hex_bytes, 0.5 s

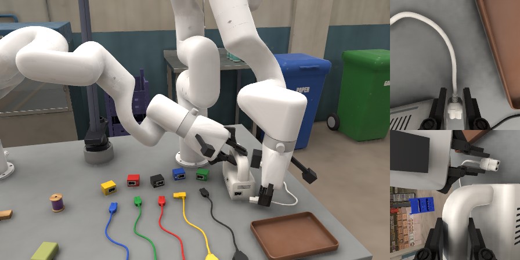R 115 411 755, 85 48 -20, -50 87 -5, 27. L 184 479 661, -11 99 3, -21 0 -98, 19. Camera 525, 0 40 91, 100 0 0

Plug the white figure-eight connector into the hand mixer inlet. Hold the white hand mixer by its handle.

800800800800800800FFF75D88B7E18807EEC5CFFD
